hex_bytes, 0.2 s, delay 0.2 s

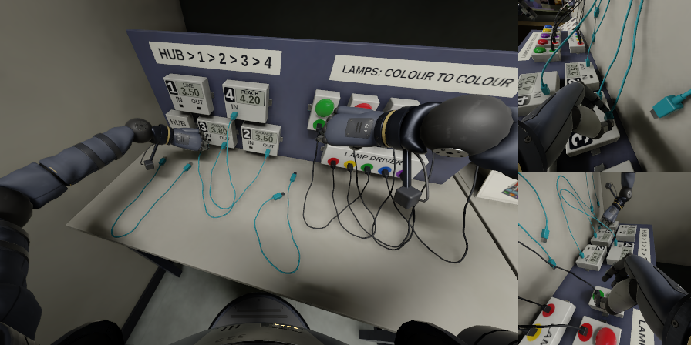R 182 262 341, 19 67 72, -97 0 26, 17, tips 15 24 124, 15 70 126, 6 43 74, -10 40 66, -22 39 60. L -218 439 537, 20 67 72, -96 0 26, 5, tips 15 -31 124, 16 -57 125, 7 -45 62, -10 -43 56, -22 -42 51. Base. Head 0 48. Camera 1321, 0 74 67, 100 0 0

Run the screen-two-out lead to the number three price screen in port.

800800800800800800D118008008008008008008008008008008008008008008007D880582E800800800FFF800800800800800800800800800800800800800800800800800800800800
